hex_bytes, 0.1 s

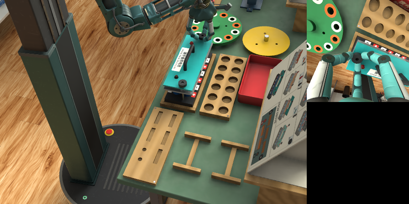R 109 992 1231, -1 100 -1, -45 -1 -89, 23, tips 0 -22 151, 16 9 151, -17 10 151. Base. Camera 1114, -6 74 67, 100 8 0

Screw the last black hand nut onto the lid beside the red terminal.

8027F78037FD7F9994F1A8007A082687B83D84A78584A84B800800800
